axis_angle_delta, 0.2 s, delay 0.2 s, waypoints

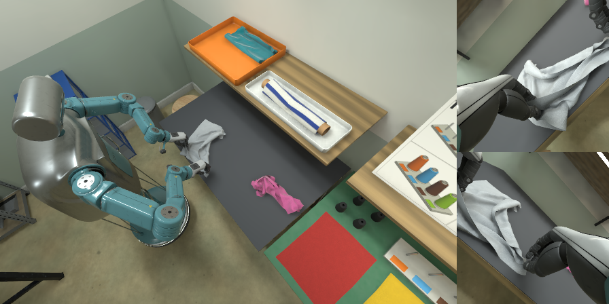R 441 -252 50, 14 0 -99, 99 5 14, 4, tips 15 37 124, 21 58 125, 4 55 126. L 447 -29 39, 5 0 -100, -100 9 -5, 0, tips 14 -43 124, 22 -54 126, 4 -48 126. Base. Camera 367 -798 1073, 21 47 -86, 79 -59 -13

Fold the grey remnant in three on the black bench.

right position: -1.1 0.0 -1.2; gripper: 0.0; thumb: 0.0 0.5 0.0; index: 0.0 -0.6 0.0; middle: 0.0 -0.4 -0.1
left position: 0.0 0.0 0.0; gripper: 0.1; thumb: 0.6 -3.6 -2.0; index: -0.3 2.6 -1.3; middle: 0.1 1.3 -0.8
base: -0.1 0.0 0.0
